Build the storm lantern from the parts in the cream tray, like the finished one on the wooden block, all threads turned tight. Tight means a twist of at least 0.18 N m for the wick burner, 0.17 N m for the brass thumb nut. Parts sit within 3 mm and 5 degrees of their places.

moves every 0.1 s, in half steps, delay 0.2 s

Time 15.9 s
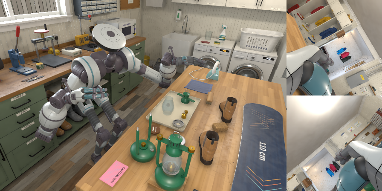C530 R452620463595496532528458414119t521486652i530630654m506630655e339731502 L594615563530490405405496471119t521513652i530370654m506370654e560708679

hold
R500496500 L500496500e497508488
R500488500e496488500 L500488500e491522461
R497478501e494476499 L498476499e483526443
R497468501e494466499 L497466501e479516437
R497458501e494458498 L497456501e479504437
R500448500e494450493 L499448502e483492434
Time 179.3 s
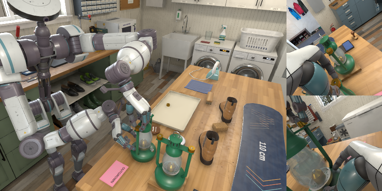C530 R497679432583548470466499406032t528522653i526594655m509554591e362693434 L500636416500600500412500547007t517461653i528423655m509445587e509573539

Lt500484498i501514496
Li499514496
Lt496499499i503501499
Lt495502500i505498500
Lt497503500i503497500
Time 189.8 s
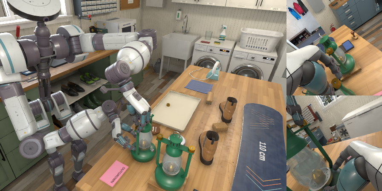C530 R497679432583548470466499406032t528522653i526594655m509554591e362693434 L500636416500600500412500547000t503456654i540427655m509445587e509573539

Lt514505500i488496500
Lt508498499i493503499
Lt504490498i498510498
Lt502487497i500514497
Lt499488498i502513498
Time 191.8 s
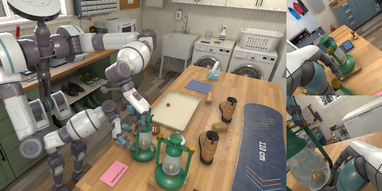C530 R497679432583548470466499406032t528522653i526594655m509554591e362693434 L500636416500600500412500547001t503456653i540426655m509445587e509573539

Lt510501499i490500499
Lt505493498i496508498
Lt503487498i500513498
Lt499488498i501513498
Li502512498
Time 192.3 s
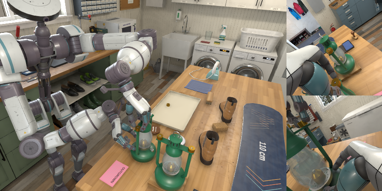C530 R497679432583548470466499406032t528522653i526594655m509554591e362693434 L500636416500600500412500547012t521464653i524419655m509445587e509573539

Lt498488497i503512496
Lt498488497i505513496
Lt496487497i505513496
Lt496485498i505514497
Lt497484498i504515497
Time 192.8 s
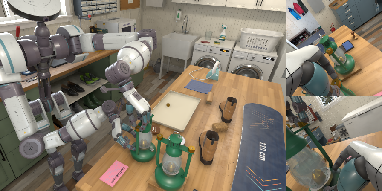C530 R497679432583548470466499406032t528522653i526594655m509554591e362693434 L500636416500600500412500547007t519461653i526422655m509445587e509573539

L505506498t498484498i503515497
Lt501485498i502515496
Lt497497500i503503499
Lt497500500i504500500
Lt496502500i504498500
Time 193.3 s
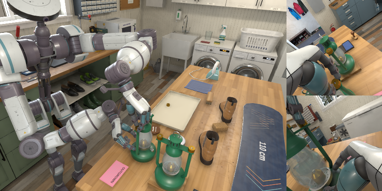C530 R497679432583548470467499406032t528522653i526594655m509554591e362693434 L500636415500600500412500547000t507455653i536428655m509445587e509573539

Lt499504500i502496500
Lt505507500i496493500
Lt512509500i488491500
Lt515508500i485492500
Lt512504500i488497500
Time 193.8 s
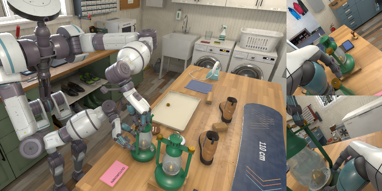C530 R497679432583548470466499406032t528522653i526594655m509554591e362693434 L500636416500600500412500547003t505458653i540425655m509445587e509573539

Lt507496499i494505499
Lt504489498i499512498
Lt502486497i501514497
Lt499488497i502513497
Lt498488497i503512497
